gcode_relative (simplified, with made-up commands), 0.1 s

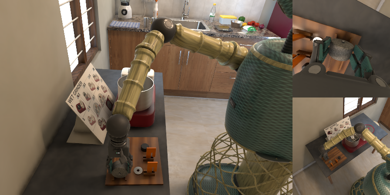R 723 239 70, 0 0 -100, 100 3 0, 67. Base. Camera 651 792 803, -4 -83 -56, -100 1 5

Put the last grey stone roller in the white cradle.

G91 G1 X0.0 Y0.0 Z0.0 A0.0 B0.0 C0.0 S57.6
